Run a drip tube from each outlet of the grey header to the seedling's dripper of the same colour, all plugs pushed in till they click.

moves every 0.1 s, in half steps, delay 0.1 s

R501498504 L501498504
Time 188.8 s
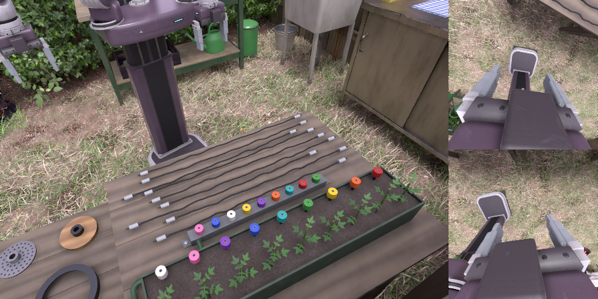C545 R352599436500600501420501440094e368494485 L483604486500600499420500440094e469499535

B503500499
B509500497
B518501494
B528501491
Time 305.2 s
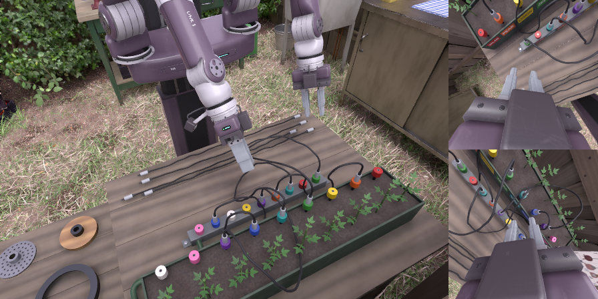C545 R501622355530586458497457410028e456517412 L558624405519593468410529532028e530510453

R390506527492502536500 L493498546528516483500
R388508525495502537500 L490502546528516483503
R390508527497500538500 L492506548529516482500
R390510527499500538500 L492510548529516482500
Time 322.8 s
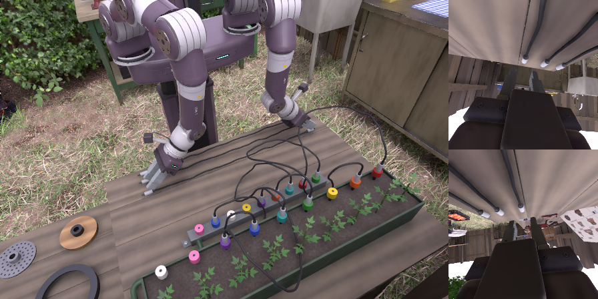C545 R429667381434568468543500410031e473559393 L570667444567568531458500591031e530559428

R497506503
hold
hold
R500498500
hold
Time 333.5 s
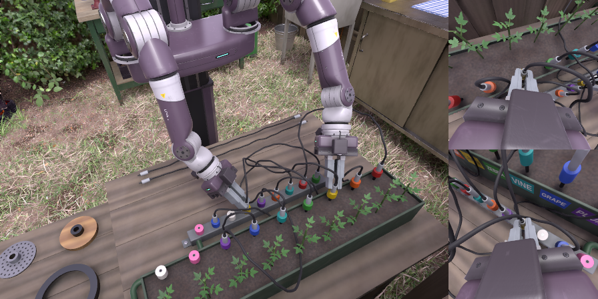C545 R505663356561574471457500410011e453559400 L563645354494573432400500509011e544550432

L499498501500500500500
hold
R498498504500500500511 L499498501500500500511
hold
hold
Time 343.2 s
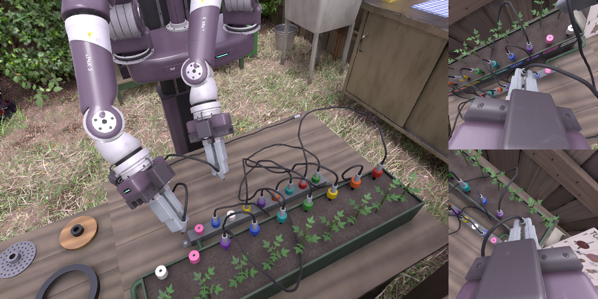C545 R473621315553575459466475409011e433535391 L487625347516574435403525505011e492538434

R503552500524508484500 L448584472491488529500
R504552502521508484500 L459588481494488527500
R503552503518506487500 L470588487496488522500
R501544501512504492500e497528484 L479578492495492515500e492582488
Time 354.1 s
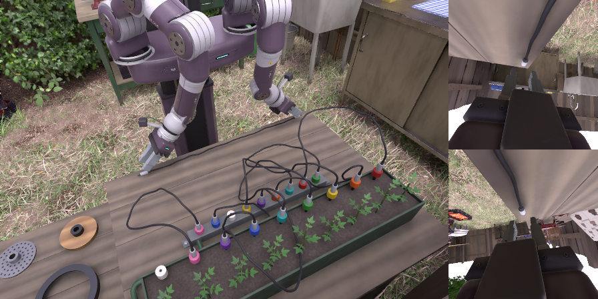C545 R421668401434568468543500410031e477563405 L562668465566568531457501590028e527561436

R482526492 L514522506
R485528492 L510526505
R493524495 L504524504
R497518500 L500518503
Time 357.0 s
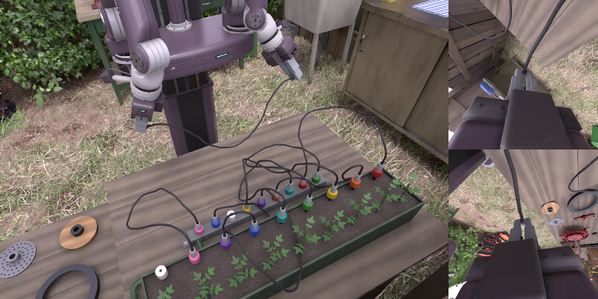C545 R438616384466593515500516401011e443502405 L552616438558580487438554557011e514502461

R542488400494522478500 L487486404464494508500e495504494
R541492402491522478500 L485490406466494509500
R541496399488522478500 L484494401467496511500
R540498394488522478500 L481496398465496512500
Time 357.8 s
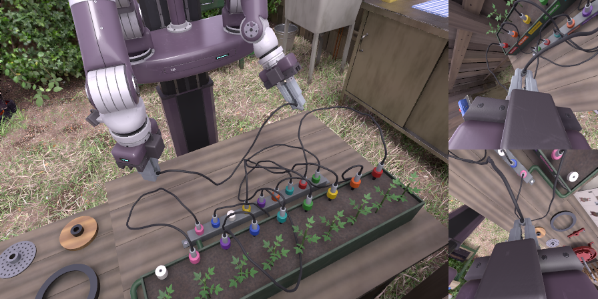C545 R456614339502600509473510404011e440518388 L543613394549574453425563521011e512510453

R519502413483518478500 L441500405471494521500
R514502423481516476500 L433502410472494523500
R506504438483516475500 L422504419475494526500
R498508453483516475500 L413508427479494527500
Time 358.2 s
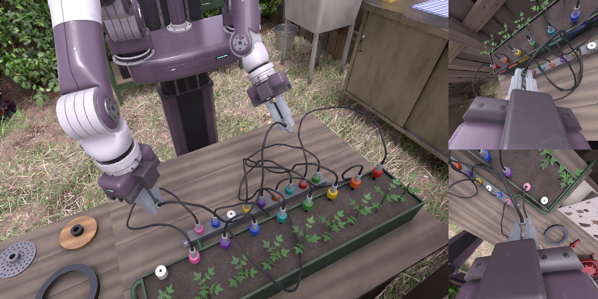C545 R460615321520598497463504407011e436525382 L530614373540570441415553505011e507517447

R492512464483514475500 L410516436480492529500
R490518471481514476500 L411528443483490529500
R491528475481514476500 L418544450487490530500
R493538480483514475500 L425562455490490533500
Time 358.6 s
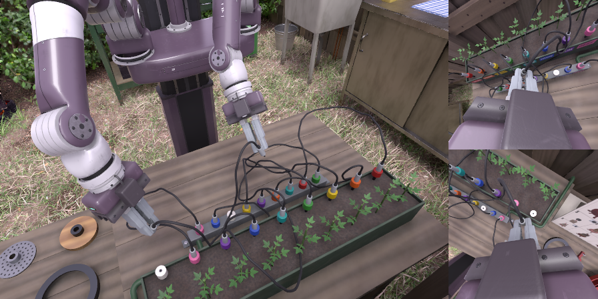C545 R458619312536592482453501411011e430527380 L511619359530569434406534493011e500527440

R492546483483512475500 L437578463491486532500
R494554487484512476500 L449588473493484531500
R496558490486510478500 L460594482496486528500
R497556494485508481500 L472594487497486527500
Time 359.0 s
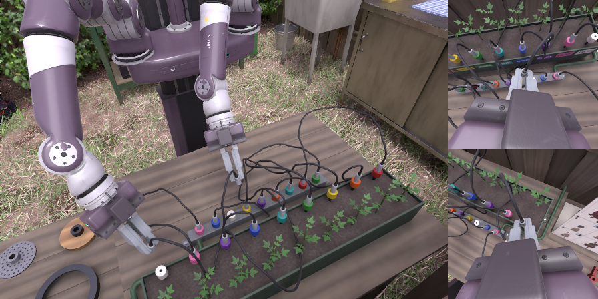C545 R457629308550581468446500416011e426535376 L498636351522571433403511481011e496544433

R499550499489506485500 L482582495498490518500
R499540501493504493500e496528493 L490566498498494510500e495560483
R500526503497502497500 L496544501
R501514504 L497524503
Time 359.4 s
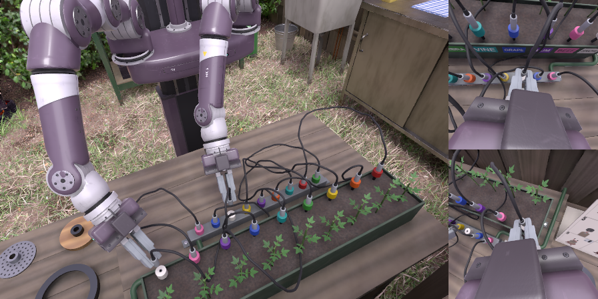C545 R456639306555574461443499418011e424543373 L494653349518573434403500474011e494557430

R501506504
L501502504
hold
hold
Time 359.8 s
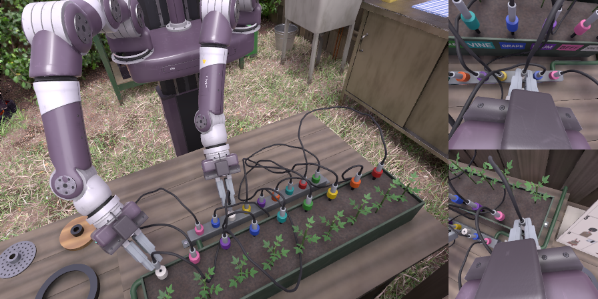C545 R456641307555573461443500418011e424544373 L494655349518573434403500474011e494558430

hold
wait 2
R503496506 L504496504
hold
hold
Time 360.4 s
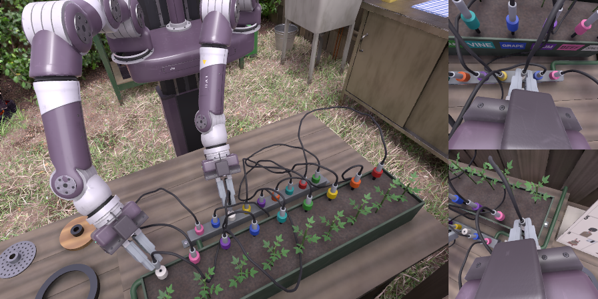C545 R457640307555574461443500418011e424543373 L494655349518573434403500474011e494558430

hold
hold
R501504504 L500504503
R501510504 L503510503
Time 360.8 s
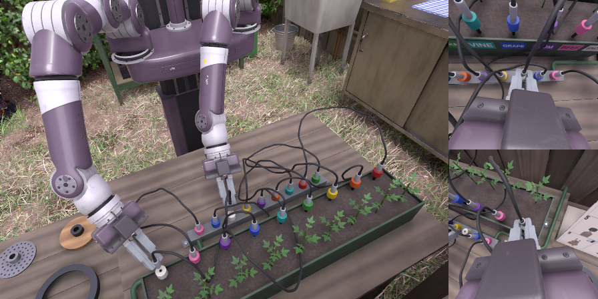C545 R457641307555574461443500418011e424544373 L494655349518573434403500474011e494559430

R501512504 L503512503
R501508504 L501508501
L500504503
hold
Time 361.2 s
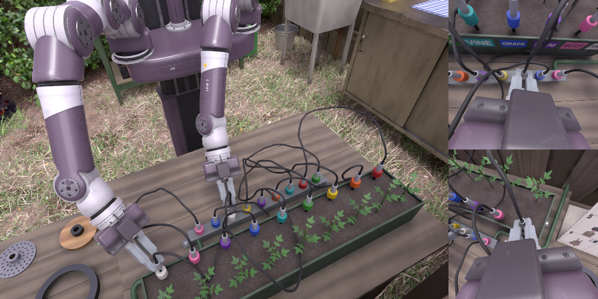C545 R457643307555574461443500418011e424546373 L495658349518573434403500474011e494561429

hold
hold
R500498503
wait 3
R500500503 L501500501
R500504503 L501502501
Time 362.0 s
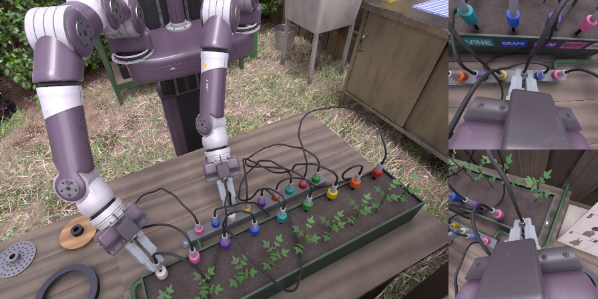C545 R456643307555574461443500418011e424546373 L494658349518573434403500474011e494561429

R500506503 L501506501
R500508503 L501508501
R501510501 L501510504
R500514503 L501514504
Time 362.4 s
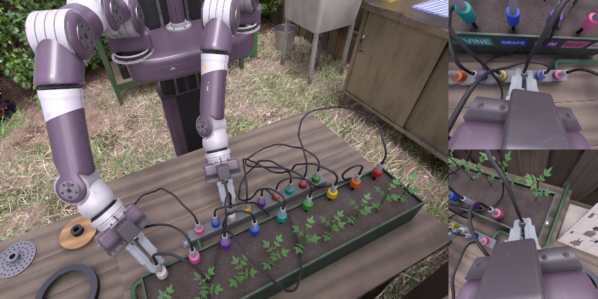C545 R456645307556573461443500418011e423548372 L495659349518573434403500474011e494563429

R501522501 L503522503
R501530501503502503500 L503526503504500502500
R501534501 L503530503
R501542501505500506500 L503536503
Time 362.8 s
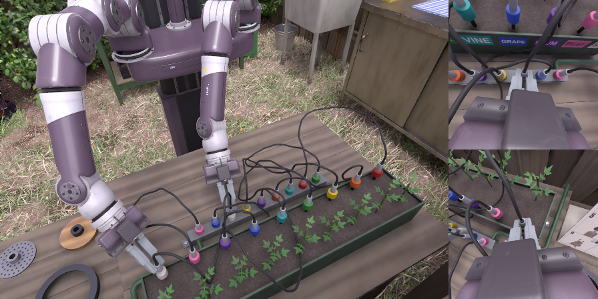C545 R456646307556572459442499418011e423550372 L494660349518571432403500474011e494566429

R501544501 L501538501
R501546501 L501538501
hold
hold
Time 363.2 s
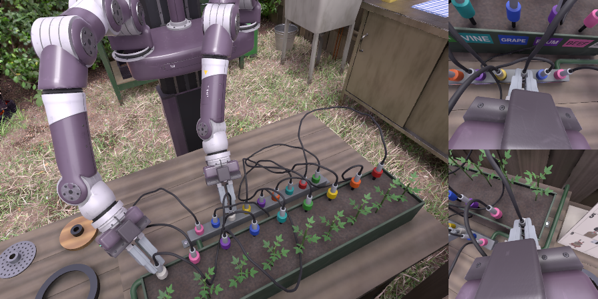C545 R456646307557571459443499418011e423552372 L494661349518570431403500474011e494567429

hold
L501530501
R501530501 L501524501
R503520503 L501516501
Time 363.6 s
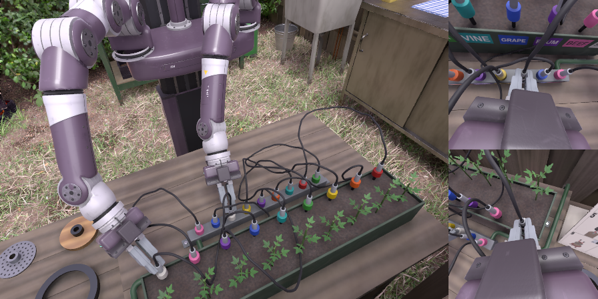C545 R456647307557572459443499418011e423551372 L494661349518570431403500474011e494567429

R503510503504500504500 L501508501
R501502504 L501500501506502500500
R500500503
L501498501
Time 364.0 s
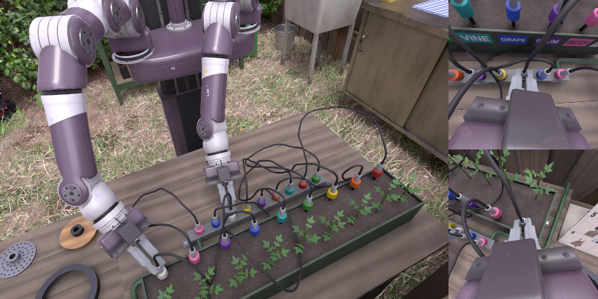C545 R456647307556573461443500418011e424549372 L495661349517573434403500475011e494565429

hold
hold
R500500503500500500511 L501500501500500500511
hold
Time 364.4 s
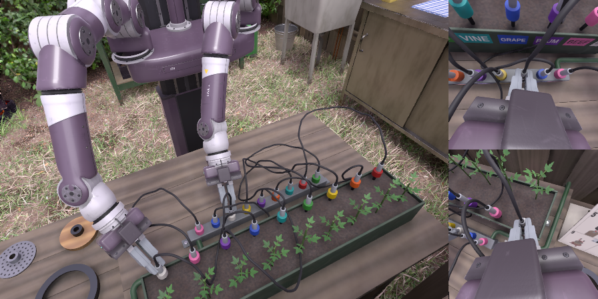C545 R456647307556573461443500418016e424549372 L495661349517573434403500475022e495565429

hold
hold
R500492506 L500492508
R494482511 L498482515
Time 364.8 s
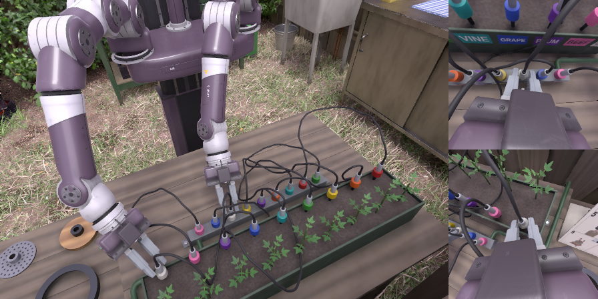C545 R456647307556573461443500418022e423549372 L494661349517573434403500475022e495564430

R483468518 L496464525
R475452523 L494442532
R473442524e490470509 L492424536e495422521
R476438521 L494412532
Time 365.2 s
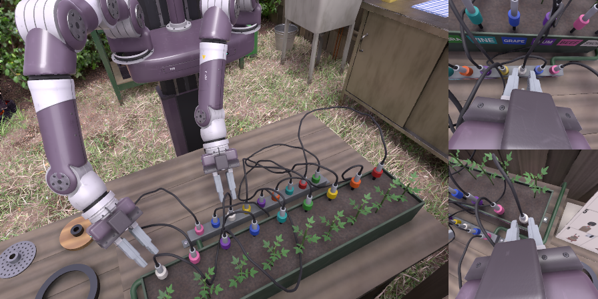C545 R451638311556573461443500418022e420540376 L493650355517573433403500475022e494552434

R478438520501500501508 L494406529500498500508
R478440520 L494406529
R473444524500500500508 L494412535501500499507
R464446529 L490416546
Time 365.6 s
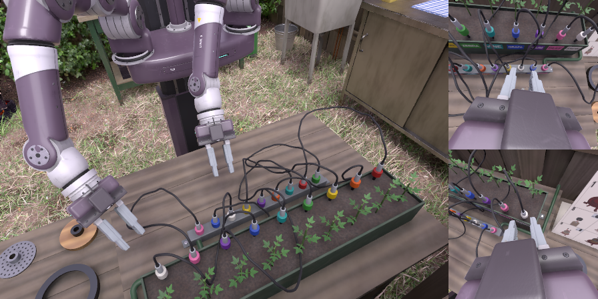C545 R446625315555573461442500418037e417528381 L491630362517573433403500475037e494534442

R454450536500500500507 L487426557500500500508
R445452541 L485438567
R444460542501500501508 L485452570501498499507
R450468540 L487462563
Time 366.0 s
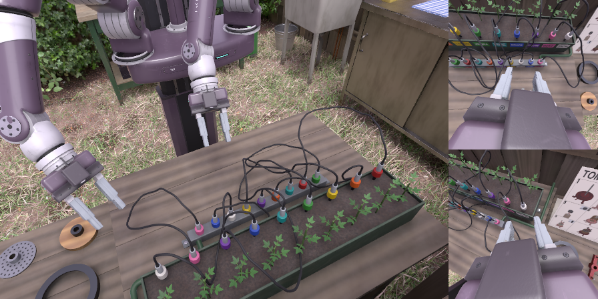C545 R434615323555573460442499419052e411519389 L488616375517573433403500475052e495521454

R463478531500498500507 L492474548500498500508
R476488519 L496486531
R488494511 L498494518
hold
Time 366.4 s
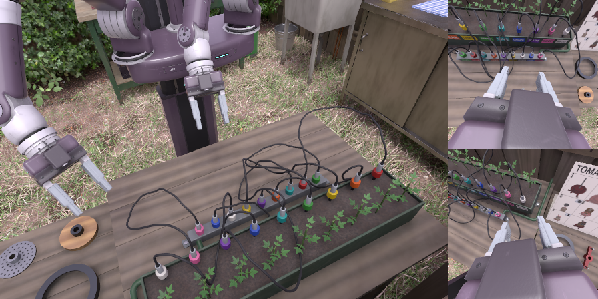C545 R428612327555573461443499418059e408515392 L486612383518573433403500474060e495517460

hold
hold
hold
hold
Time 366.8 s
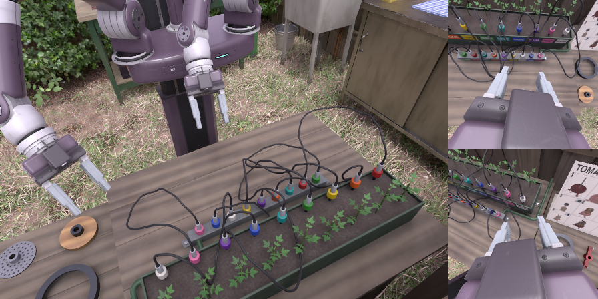C545 R428612327555573461443499418059e408515392 L486612383518573434403500474060e495517460

hold
hold
hold
hold
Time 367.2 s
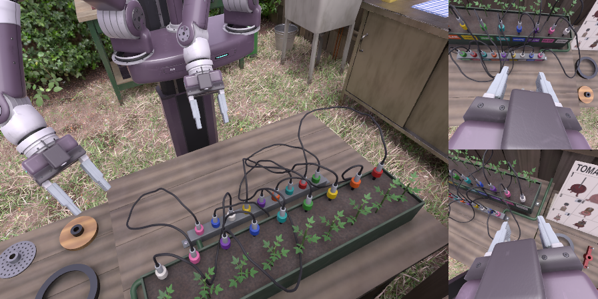C545 R428612327555573461443499418059e408515392 L486612383518573434403500474060e495517460

hold
hold
hold
hold
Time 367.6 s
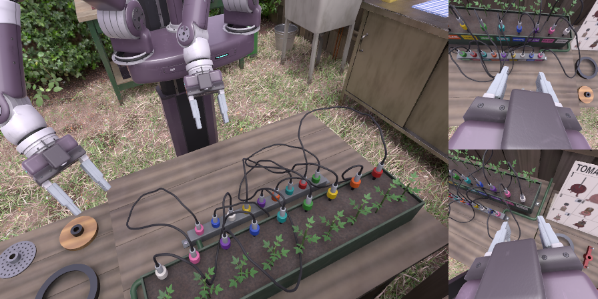C545 R428612327555573461443499418059e408515392 L486612383518573434403500474060e495517460

done
